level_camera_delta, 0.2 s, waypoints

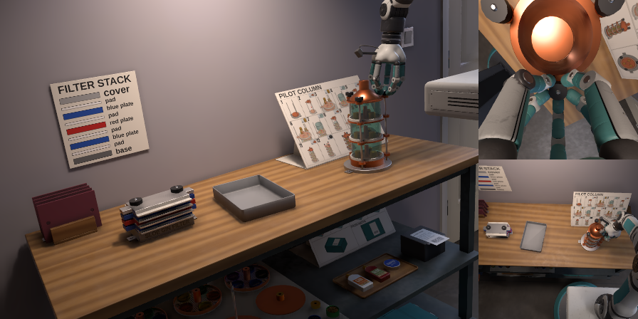R 454 260 1498, -15 99 0, 82 12 56, 24, tips 0 -20 147, 19 -6 147, 11 16 147, -12 16 147, -19 -6 147. Base. Camera 515, -3 28 96, 99 12 0

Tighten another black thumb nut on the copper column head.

R500501500493543500481t500519489i473509482m484480484r516478482l526506482 B500500500
